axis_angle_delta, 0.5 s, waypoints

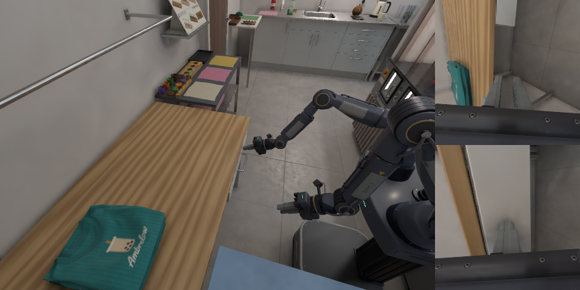R 711 -286 760, 88 0 -47, -47 0 -88, 0. L 492 176 923, 77 -1 -64, -64 0 -77, 17. Base. Camera 623 626 1650, 21 -69 -69, -96 -29 0

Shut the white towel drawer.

right position: 0.7 -0.1 0.0; rotation: -0.36 -0.41 -0.84 0.1; gripper: 0.0
left position: 0.0 0.0 0.0
base: 0.0 0.0 0.0
